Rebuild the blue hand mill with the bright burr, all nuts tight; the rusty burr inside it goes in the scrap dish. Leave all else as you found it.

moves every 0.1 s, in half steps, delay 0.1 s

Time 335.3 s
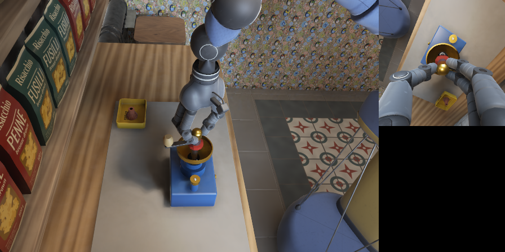C546 R515651391500600500412500453017t500479677i515519678m485518678e550552492

R502498498500432500500t500497500i500503500m500503500e506484497
R502498500500406500500t500496500i500504500m500504500
R502496500500400500500e508482497
R502498500500400500500
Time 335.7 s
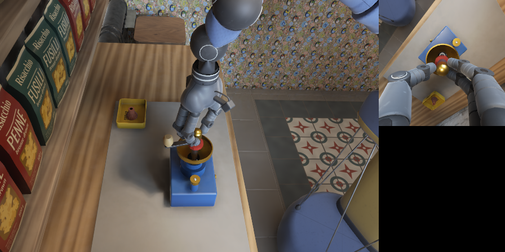C546 R515651391500600500435500424024t500475677i515522678m485522678e552547491

R500498500500400502500i500502500m500502500e509482495
R500496500500400502500
R500496500500400500500e511478491
R502498498500400500500
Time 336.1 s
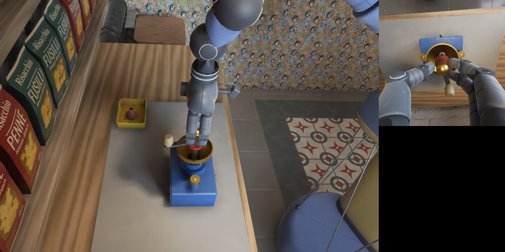C546 R514651391500600500501500400029t500473677i515524678m485524678e554543491

R502496496500400500500
R502496498500400502500e512478487
R500498498500400502500
R502496498500398502500
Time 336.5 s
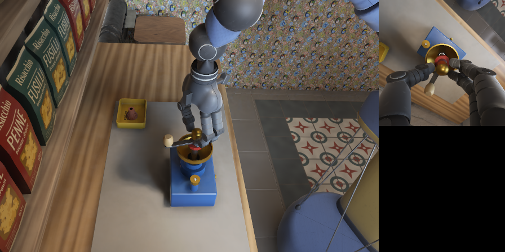C546 R514651391500600500567499426029t500473677i515525678m485525678e557538489

R502498498502396500500e514476484
R502498496502396500500
R502496496500396500500e516474482
R504496497500396500500
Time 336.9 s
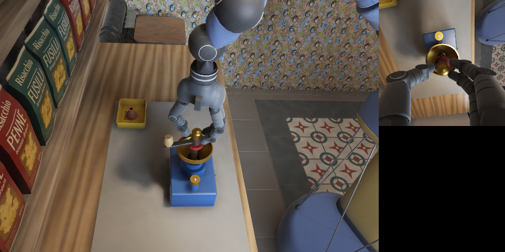C546 R514651391500600500600500491029t500473677i515525678m485525678e560532485

R502496498500396502500
R504498499500396502500e516474482
R504498499500396500500
R504496497500396500500
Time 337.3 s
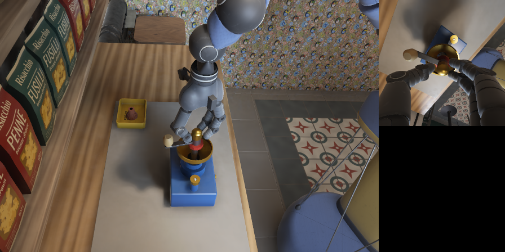C546 R514651391500600500572500569029t500473677i515525678m485525678e566524481

R504496499500396500500e521474478
R504496499500396500500
R506496499500394500500
R504496499500396500500e523474477
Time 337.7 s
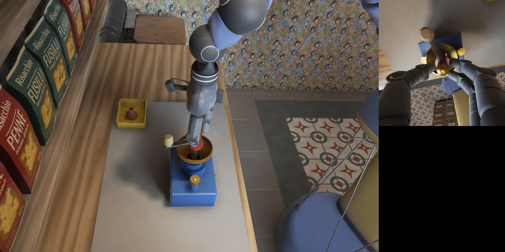C546 R514651390500600500515500599029t500473677i515525678m485525678e570520478

R504498500500398500500
R504496500500400500500t500503500i500499500m500498500
R504496500500400500500t500506500i500495500m500495500e509490489
R504496500498400500500t500506500m500495500e500500500
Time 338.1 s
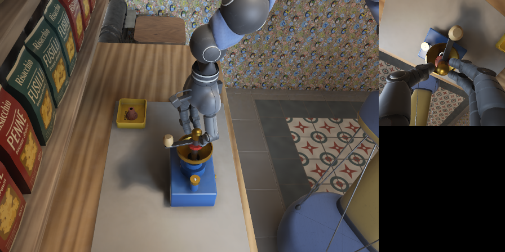C546 R514651390500600501444500583028t500474677i515525678m485525678e575514472

R504498500498418500500i500495500m500496500e494504503
R502498500500456502500t500509497i500495498m500494498
Rt500518492i500488495m500487495
Rt500522490i500485494m500485494
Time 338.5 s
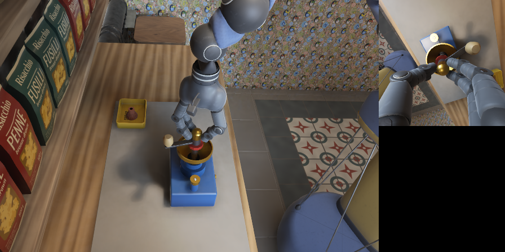C546 R515651391500600500409500541019t500479677i515520678m485520678e576512473

Rt500518492i500489496m500488495
R502496498500520500500i500488496m500486495e475528519
R502496498500558500500t500518492e450558542
R500494498500590500500t500519492i500487496
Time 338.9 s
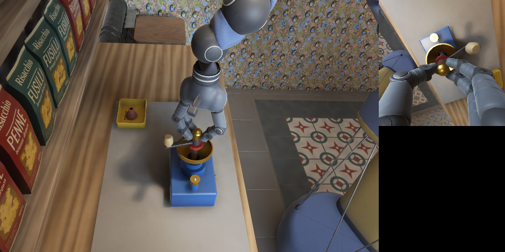C546 R515651391500600500411500545016t500481676i515519677m485519677e574514474

R500494498500604500500
R502494496500606500500
R502496496500606500500t500518493i500489496m500487496
R500496498500604500500t500515494i500491497m500489496
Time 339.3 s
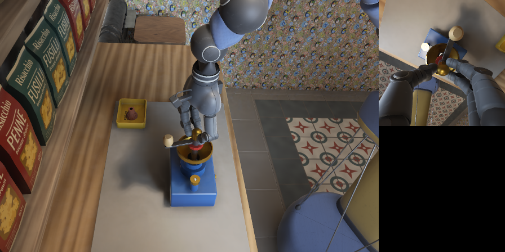C546 R514651390500600500460500592015t500480676i515518677m485519677e566524481

R502496498500604500500t500514495i500492497m500490497e476532513
R502496498500604500500t500512495i500493497m500491497
R502496500500604500500t500511496i500494498m500492497
R502496500500604500500t500510496i500494498m500493497e478534513
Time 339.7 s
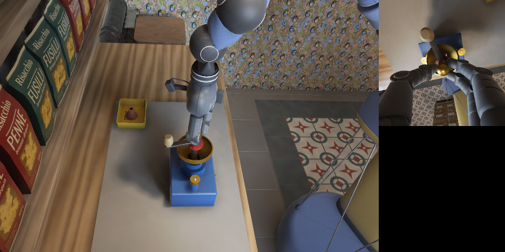C546 R514651390500600500534500594016t500480676i515519677m485519678e562530484

R504496500500606500500t500509496i500495498
R504496499500606500500m500493498e483530510
R504496499500604500500t500511496i500494498m500492498
R504496499500602500500t500515494i500491497m500489496
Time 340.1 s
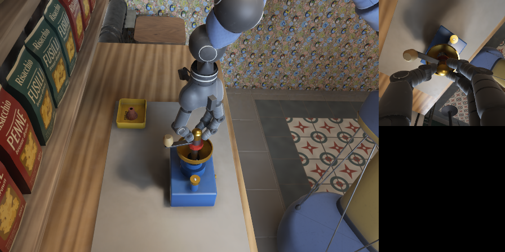C546 R514651391500600500593500536017t500480676i515519677m485519678e557538488

R504496499500600500500t500517493i500489496m500488495e483528508
R504496499500600500500i500490497m500489496
R504496499500600500500t500516494i500491497e485526506
R504496499498600500500t500515494m500490496
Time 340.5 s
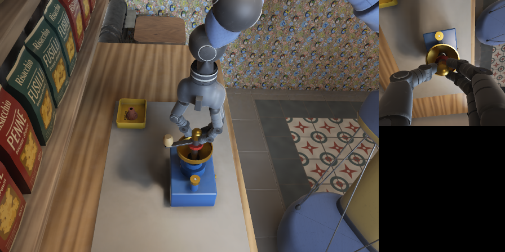C546 R514651391500600500594500465016t500480676i515518677m485518677e554543490

R504496499500600500500i500492497e487526506
R504496497500600500500t500513495m500491497
R504496497500600500500i500493498e490522503
R504496497500600500500
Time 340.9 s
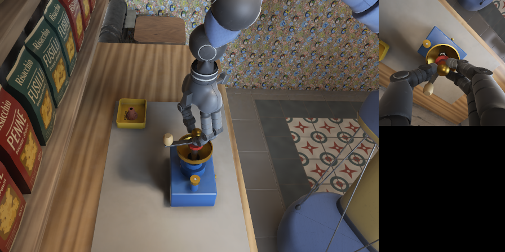C546 R514651392500600500555500416016t500480676i515518677m485519678e552547491

R504496497500596500500
R504496497500594500500e492518503
R504496497500592500500t500513495m500492497e504490499
R504496497500592500500e504490497
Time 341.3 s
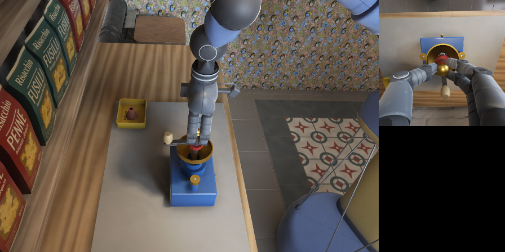C546 R514651392500600500488500401016t500480676i515518677m485519678e550551492

R505496495500592500500t500512496i500494498
R502496496498596500500m500492498e492520503
R502496496500596500500t500511496i500495498m500493498
R504496497500570500500t500505498i500498499m500497499e494510499
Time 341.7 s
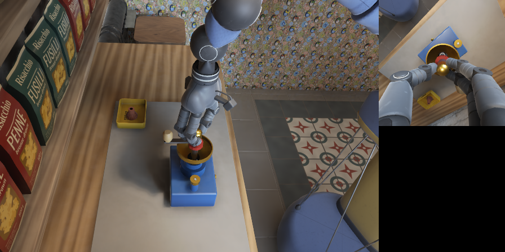C546 R515651391500600500423500437016t500479677i515518677m485518678e550551492

R502496496500532500500t500499500i500501500m500501500e502494496
R502496496500486502500t500498500i500502500m500502500e521456491
R502496498500446502500t500498500i500503500m500503500e530438484
R502494500500424500500t500497500i500504500m500504500
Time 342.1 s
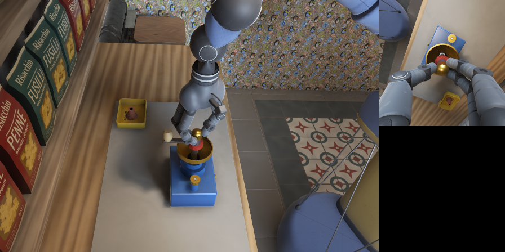C546 R515651391500600500413500451020t500477677i515519677m485520678e552548491

R502496500500420500500t500501500i500500501m500498500e513476494
R500500502500420500500t500511497i500494499m500492498
R500498500500422500500t500527489i500481494m500480493e509482493
R502496498500444500500t500538479i500472487m500472487
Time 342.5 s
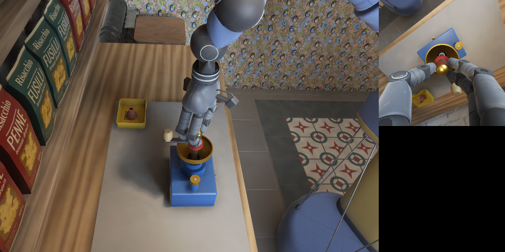C546 R514651391500600500458500409017t500479676i515519677m485519677e557539489

Rt500534481i500477489m500475488
R502496496500518502500t500530485i500480491m500477490
R502494496500554500500t500524489i500485494m500481493
R502494496500574500500t500522490i500487495m500484494e487522504
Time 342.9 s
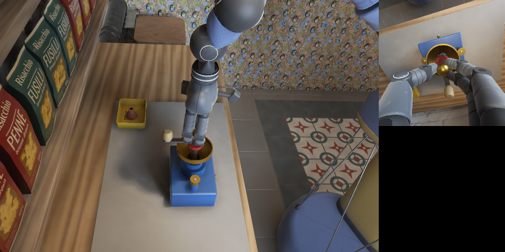C546 R515651392500600500465500406014t500480676i515516676m485518677e556539489

R502496496500580500500t500520492i500488496
R502496496500582500500t500519492i500489496m500485494e492518503
R502496496500582500500t500517494i500491497m500487496e503494494
R502496496500560500500t500508497i500496498m500494498
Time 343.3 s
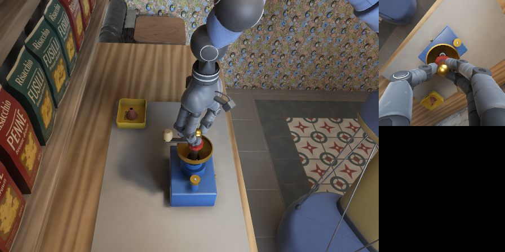C546 R515651391501600500421500439015t500480676i515517677m485518677e555541490

Rt500500499i500501500m500501500
R502496498500480500500t500499500i500502500m500501500e504494497
R502496500500434502500t500498500i500503500m500503500
R502496500500408502500t500497500i500503500m500504500e513478492
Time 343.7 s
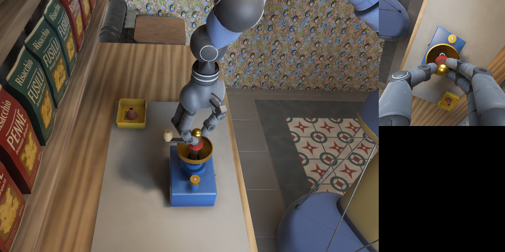C546 R515651391501600500414501449019t500478676i515518677m485519678e556539489

R502496500500400500500i500503500
R502496498500400500500e512478485
R500498498500398500500i500502500
R500498500500396502500t500499500i500503501m500501500e516474484
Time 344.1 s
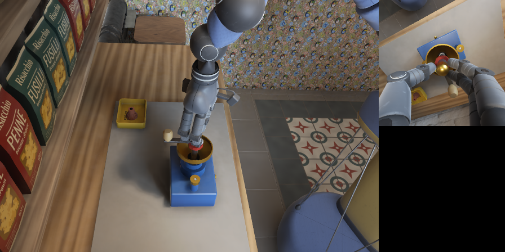C546 R514651391500600500474500403025t500475676i515522677m485523678e560533487

R502498500500396500500m500501500
R502496498500396500500m500501500
R500496498500396502500i500501500m500501500e517474480
R500498498500396502500i500501500
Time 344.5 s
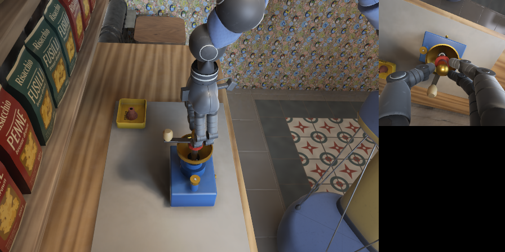C546 R514651391501600500539500408027t500474677i515524678m485524678e563528484

R502494496500396500500e519472474
R502496498500396500500
R502496498500396502500e521472474
R502498498500394502500
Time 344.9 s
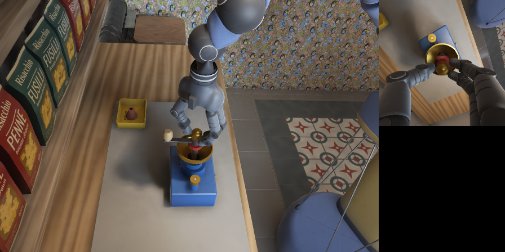C546 R514651391501600500595499469028t500474676i515525678m485525678e569520479

R502496496500396502500
R504498497500398500500e522476468
R504498499500400500500
R504496499500400502500e510488481
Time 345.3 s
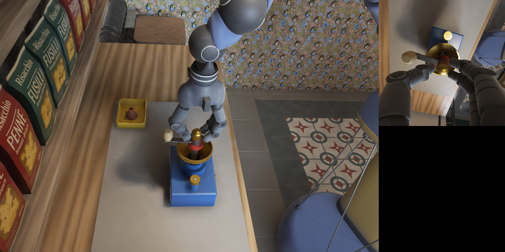C546 R514651391501600500591499542028t500474676i515525678m485525678e575514473

R504496499500400502500e499500494
R504498499500400500500e494506497
R502498498500400500500e494506497
R504496499500400500500e494506497
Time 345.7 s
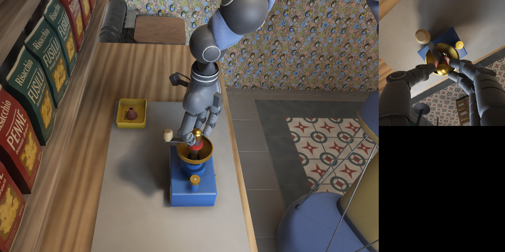C546 R514651390500600500548500588028t500474676i515525678m485525678e575513472

R504496499500400500500e496504500
R506496499500400500500e496506500
R504496499500400502500e494506499
R504498499500400502500t500501500i500499500e494506499
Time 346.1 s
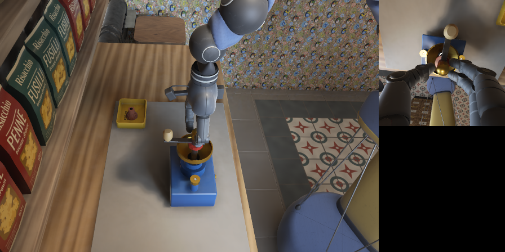C546 R514651390501600500478500598028t500474676i515525678m485525678e575513472

R504498500500400500500t500505500i500495500m500496500e494506499
R504498500500400500500e494506499
R504496500500416500500t500505500i500495500m500496500e494504499
R504496500500452500500t500505500i500495500m500496500
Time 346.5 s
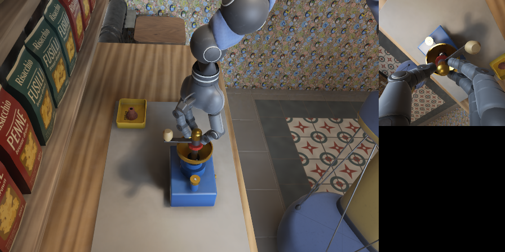C546 R515651390500600500419500559022t500478677i515521678m485522678e575513473

Rt500499500i500499500m500495500
Rt500512495i500491497m500491497
Rt500529485i500479490m500480491
R502498496500518500500t500531484i500477489m500478490e478526513
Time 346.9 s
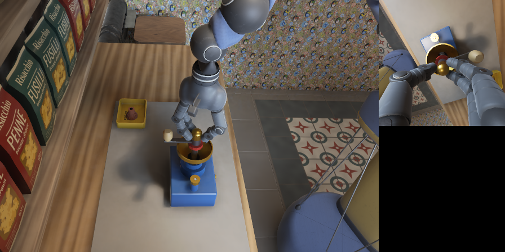C546 R515651391501600500408501540017t500479676i515518678m485519678e576513473

R500496496500556500500t500530485i500477490e451556540
R500496498500590500500t500531484i500476490m500477490
R500496498500604500500t500535481i500473488m500474488
R500494496500606500500t500540476i500470485m500470485
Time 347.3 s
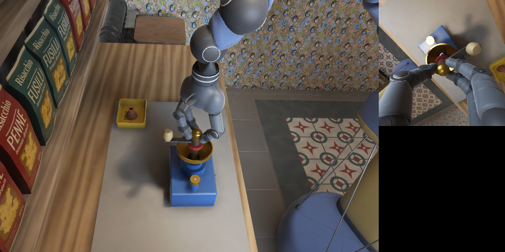C546 R515652390501600500428501569014t500481676i515517677m485518677e569520479

R500494498500606500500i500469485
R500494498500604500500
R500494498500604500500e476534511
R502494500500604500500
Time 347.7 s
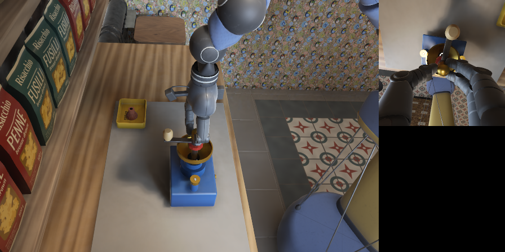C546 R514652390500600500495500600014t500481675i515517677m485518677e563528483

R502494500500604500500
R502496500500604500500e478532511
R504496500500602500500
R504494499500602500500
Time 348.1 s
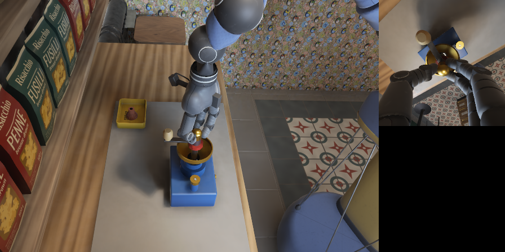C546 R514652390500600500565500576014t500481675i515517677m485518677e559534486

R504494500500604500500e481532510
R504496499500604500500
R504494499500604500500e485528506
R504494499500602500500
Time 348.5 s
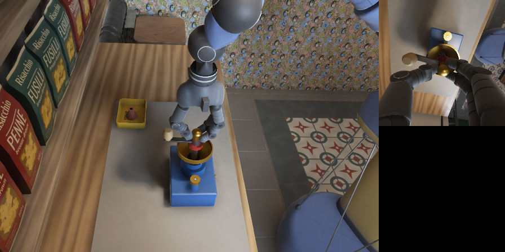C546 R513652391500600500600500503014t500481675i515517677m485518677e555541489

R506494499500602500500
R506494497500604500500e485528508
R504494497500602500500
R504494497500600500500e489522505
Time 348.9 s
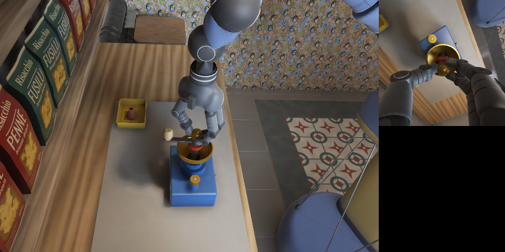C546 R514652392500600500581500442014t500481675i515517677m485518677e553545491

R505494495500600500500
R505494495500598500500
R505494495500598500500e494512501
R505494495500594502500e513472494
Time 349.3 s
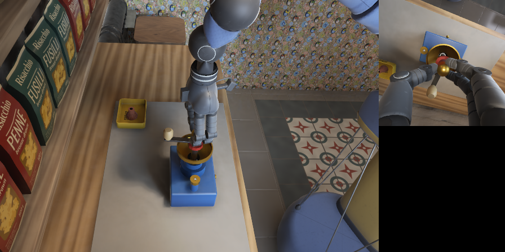C546 R514652392501600500522500403014t500481676i515517677m485518677e551550492

R505494495500586502500e526446485
R503494494500574500500e522454485
R501494494500562500500e516468488
R500494496500552500500
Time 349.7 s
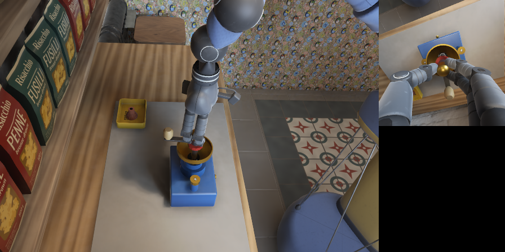C546 R515652391501600500457501410013t500481676i515515677m485518677e555540489

R500494496500546502500i500472486m500469485e500502500
R500494496498542500500
R500494496498540500500
R500494498500540500500
